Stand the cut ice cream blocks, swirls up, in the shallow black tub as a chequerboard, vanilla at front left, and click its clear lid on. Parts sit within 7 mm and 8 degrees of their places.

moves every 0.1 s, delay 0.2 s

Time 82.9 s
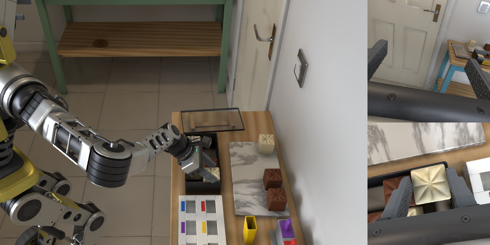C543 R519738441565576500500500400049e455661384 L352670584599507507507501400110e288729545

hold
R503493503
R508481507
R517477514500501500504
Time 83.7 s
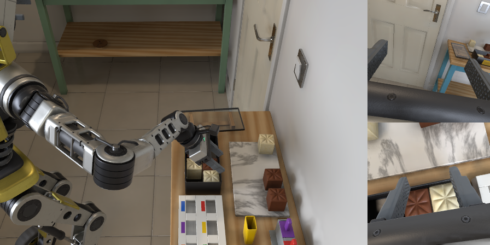C543 R529730449565576500499501400057e461672390 L352670583599507507507501400110e288730545

R537499531500502499500e520534540
R538500532500502499500
R538499532
R537500531499502499500
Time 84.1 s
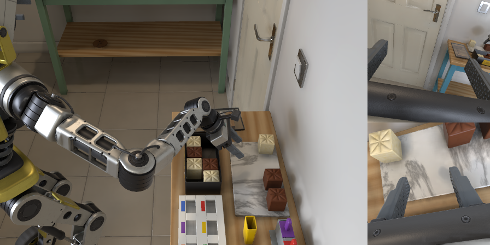C543 R545729463565576498496501400057e470687407 L352670583599507507507501400110e288730545

R538500531
R533502528500502498500
R525502521
R516501512500500499500
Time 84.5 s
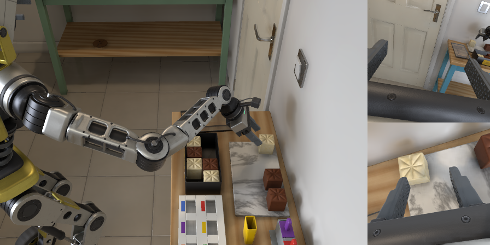C543 R562729476565576496493500400057e475692430 L352670584599507507507501400110e288730545

hold
R502500500
hold
hold
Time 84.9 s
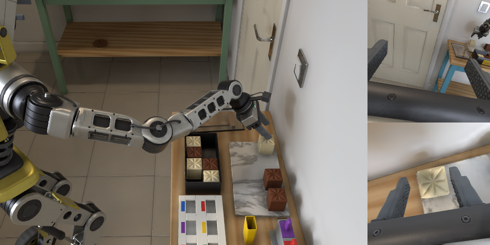C543 R567730481565576495493500400057e476691437 L352670584599507507507501400110e288730545

R504510499
R507520498500500499500
R505522499
R502518500500500500497
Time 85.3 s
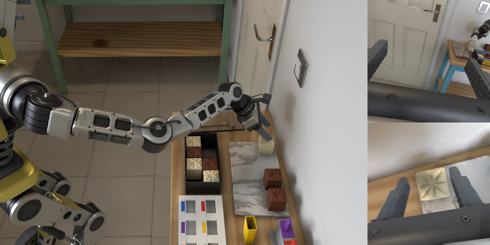C543 R569734480566575495493500400057e475693439 L352670584599507507507501400110e288730545

R501511500
R501505500500500500497
R500501500500500500497
R500500500500500500497
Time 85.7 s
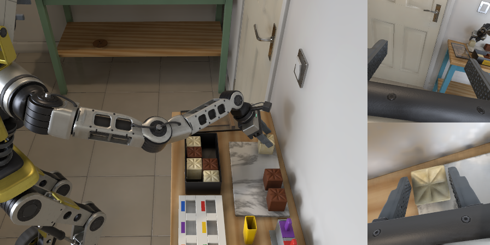C543 R570740480566575495493500400052e475694441 L352670584599507507507501400110e288730545

R500500500500500500497
R500500500500500500497
hold
R500500500500500500497
R500500500500500500497
hold
R500500500500500500497
R500497500
R499485500
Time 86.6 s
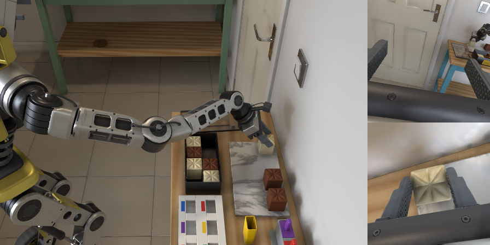C543 R570740480566575495493500400049e475694441 L352670584599507507507501400110e288730545

R498471500
R490462497
R480462494
R468471491500499500500
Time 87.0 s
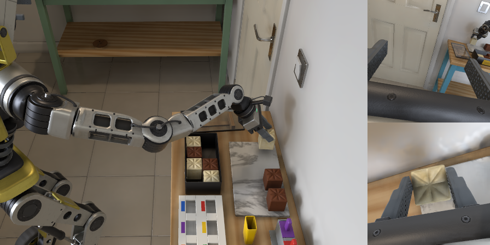C543 R568729480566575495493500400049e476691436 L352670584599507507507501400110e288730545

R459483489500498500500
R454493488500498500500
R453498488500498500500
R453501488500498501500
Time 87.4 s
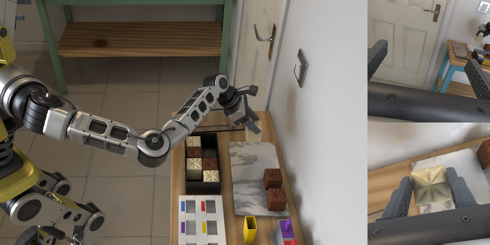C543 R548720475567575497496500400049e474689419 L352670583599507507507501400110e288730545

R453502488500498501500
R454504488500498501500
R456506488500498501500
R465508491
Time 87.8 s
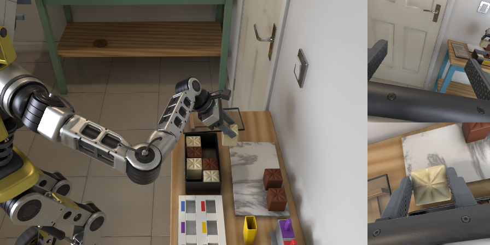C543 R531721471566575499498500400049e469685404 L352670584599507507507501400110e288730545

R475509494
R487507497
hold
hold
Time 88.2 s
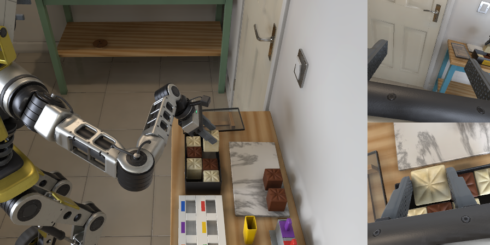C543 R519724468566575500499500400049e466681398 L352670584599507507507501400110e288730545

hold
R501509499500499500500
R502520498
R502527498
R501530500
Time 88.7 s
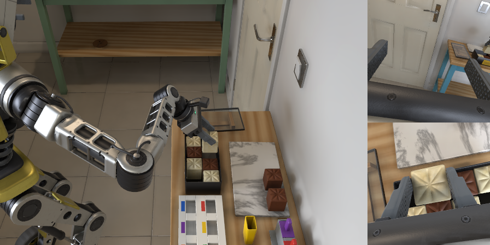C543 R519727468566575500500500400049e466681397 L352670584599507507507501400110e288730545

R500525501
R499516500
R499508500
hold
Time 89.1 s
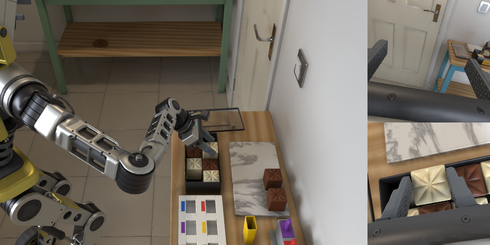C543 R520738467566575500500500400049e466685398 L352670584599507507507501400110e288730545

hold
hold
R500499500499500500504
hold
R500500500
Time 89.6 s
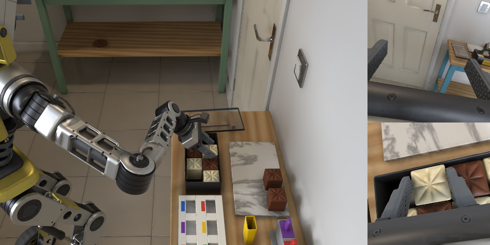C543 R520739467566575500500500400049e466685399 L352670583599507507507501400110e288730545

hold
R503493498
R508479495
R519474490500500500504
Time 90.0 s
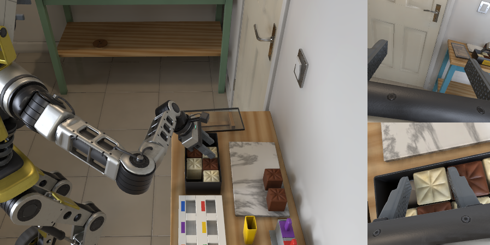C543 R520738467566575500500499400053e466685398 L352670584599507507507501400110e288730545

R532481483500500501500
R542489477
R544495475
R545498475500500501500
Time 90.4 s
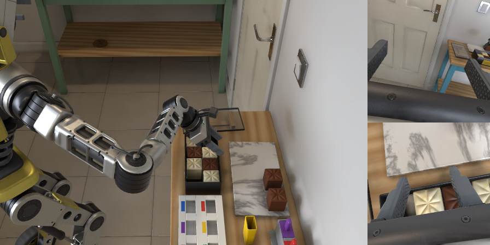C543 R530730462565576500500499400057e465680396 L352670584599507507507501400110e288730545

R545500476
R544501476
R544501476500499500500e506507512
R539502479500499501500e507507515
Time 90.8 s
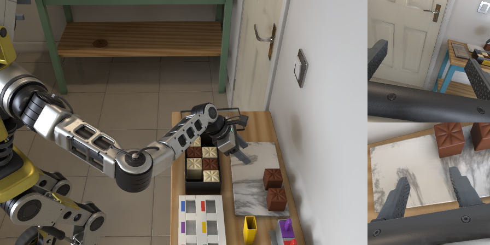C543 R550729450564577500500499400057e466682398 L352670584599507507507501400110e288730545

R530503484
R518503490
R508501496
hold
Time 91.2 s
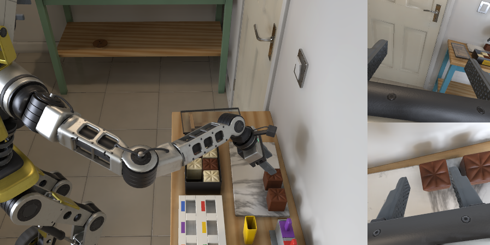C543 R566730441563577501501500400057e469685404 L352670584599507507507501400110e288729545

hold
hold
hold
R502511501
R505520501
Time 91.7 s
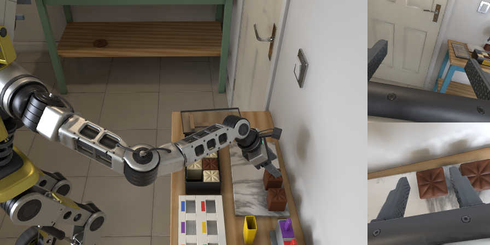C543 R566730441563577500501500400057e469685404 L352670584599507507507501400110e288730545

R504522501500501500500
R502518500500501500497
R501511500
R501505500500500500497
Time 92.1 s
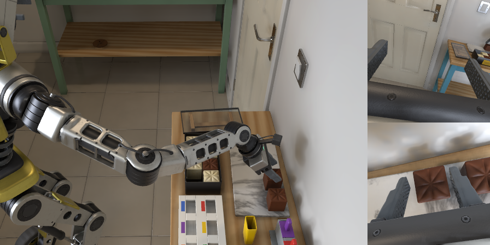C543 R568739441563577500500500400056e470688407 L352670584599507507507501400110e288729545

R500501500500500500497
R499500500500500500497
R500500500500500500497
R500500500500500500497
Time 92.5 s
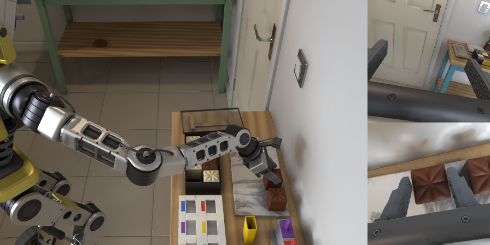C543 R568740441563577500500500400049e470689408 L352670584599507507507501400110e288729545

R500500500500500500497
R500500500500500500497
R500500500500500500497
R500500500500500500497
hold
R500497500
R499482500
R496466500
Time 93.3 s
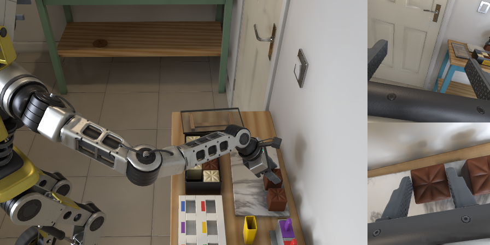C543 R568740441563577500500500400049e470689408 L352670584599507507507501400110e288729545

R484459499
R471461499
R458473499
R449487500501500500500
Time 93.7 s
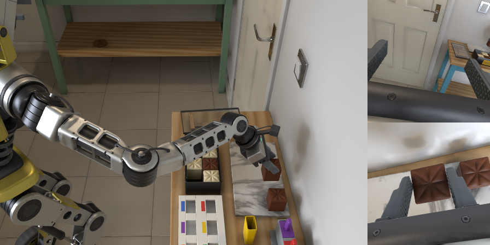C543 R559722441564577500500500400049e467681400 L352670583599507507507501400110e288729545

R445497500
R444500500
R444502499
R444502499
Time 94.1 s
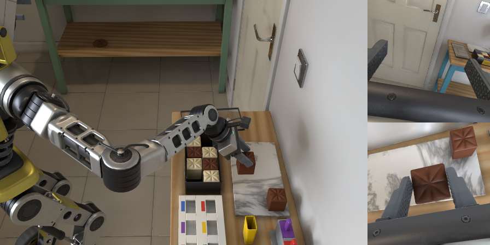C543 R538720441564577500500500400049e457666386 L352670583599507507507501400110e288730545

R444504499e479477486
R446506499
R457508499
R469510500
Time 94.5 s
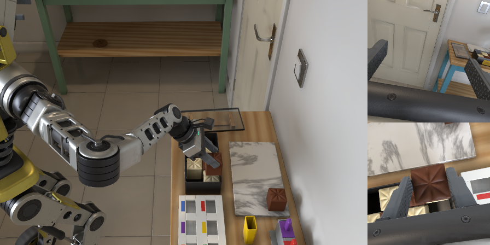C543 R514721441564577500500500400049e448655380 L352670583599507507507501400110e288729545

R484507500
hold
hold
hold
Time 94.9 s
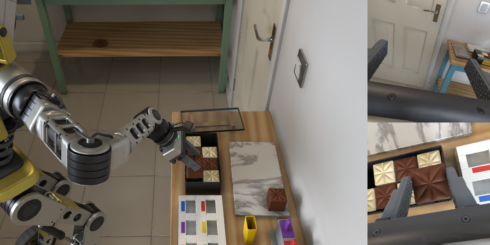C543 R506724441564577500500500400049e446653379 L352670583599507507507501400110e288729545

R500512501
R500524501
R500528501
R500524501
R500518500
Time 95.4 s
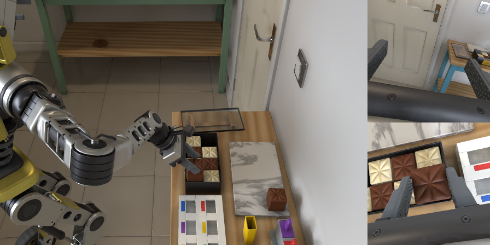C543 R506731441564577500500500400049e449656381 L352670584599507507507501400110e288729545

R500512500
R499507500
hold
hold
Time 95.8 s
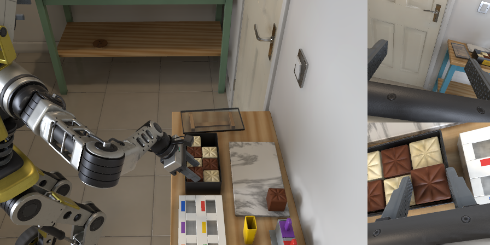C543 R506738442564577500500500400049e452659382 L352670583599507507507501400110e288729545

R500500500500500500504
hold
R501498500
R507488498
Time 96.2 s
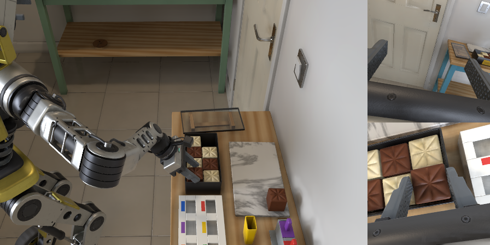C543 R506738442564577500500500400053e452659382 L352670584599507507507501400110e288729545

R516478495500500500504
R529479491
R540486488500501500500
R546494485500501499500
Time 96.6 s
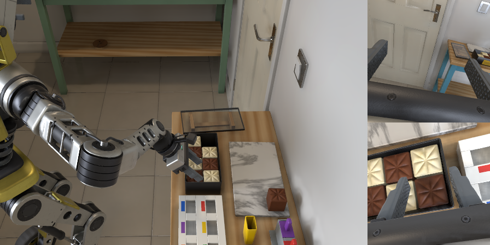C543 R511732440564577500500500400057e450656381 L352670584599507507507501400110e288729545

R547498485
R547500485
R546500485500501499500
R546500485
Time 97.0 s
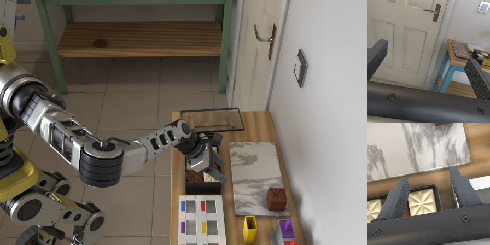C543 R531729433564577500499500400057e453660383 L352670583599507507507501400110e288729545

R547500485
R547500486500501499500
R544501487
R536502489
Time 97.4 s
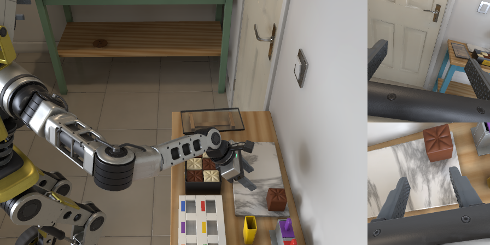C543 R554729426565576499498501400057e459670388 L352670583599507507507501400110e288729545

R525503492
R513502496
hold
hold
